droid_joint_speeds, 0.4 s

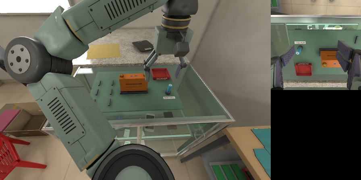R joints -47 116 49 113 47 112 95, 513 -112 211, 0 0 -100, 0 100 0, 97. Torso joints 571. Base. Head -3 47. Camera 236 -4 433, 69 -3 -73, -5 -100 0

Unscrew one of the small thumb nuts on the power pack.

[-0.04, -0.11, 0.37, -0.28, 0.40, -0.05, 0.55, 0.67, 0.002, 0.000, 0.000, 0.000, 0.00, 0.00]
